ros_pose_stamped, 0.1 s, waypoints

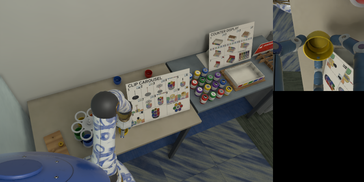R 314 -186 121, 1 0 -100, 89 -46 1, 50, tips 0 -33 147, 28 16 146, -28 16 146. Base. Camera -193 40 1298, 51 -28 -82, -39 -92 7
pose: {position: {x: 0.3137, y: -0.1862, z: 0.1214}, orientation: {x: 0.855, y: 0.518, z: 0.005, w: 0.002}}
gripper: {position: 0.0498}
thumb: {thumb_x: 0.0000, thumb_y: -0.0333, thumb_z: 0.1466}
index: {index_x: 0.0283, index_y: 0.0164, index_z: 0.1463}
middle: {middle_x: -0.0284, middle_y: 0.0161, middle_z: 0.1464}
base: {forward: 0.0000, left: 0.0000, turn_left: 0.000}

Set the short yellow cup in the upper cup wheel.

pose: {position: {x: 0.3304, y: -0.1779, z: 0.1516}, orientation: {x: 0.860, y: 0.510, z: 0.003, w: -0.001}}
gripper: {position: 0.0351}
thumb: {thumb_x: 0.0000, thumb_y: -0.0246, thumb_z: 0.1441}
index: {index_x: 0.0174, index_y: 0.0101, index_z: 0.1424}
middle: {middle_x: -0.0171, middle_y: 0.0101, middle_z: 0.1424}
base: {forward: -0.0002, left: 0.0004, turn_left: 0.000}
